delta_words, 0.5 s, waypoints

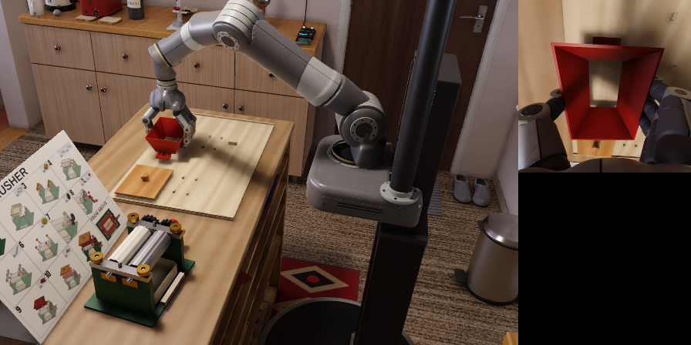R -263 814 1500, 0 100 0, 99 0 -15, 93, tips 0 -63 175, 30 53 177, 0 53 178, -30 53 177. Base. Camera 877, 2 53 85, 100 -4 0

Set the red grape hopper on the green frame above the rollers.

R right 1 up 37 near 20 ccw 7 close 15t500512501i500492500m500492500r500494500 B500500500
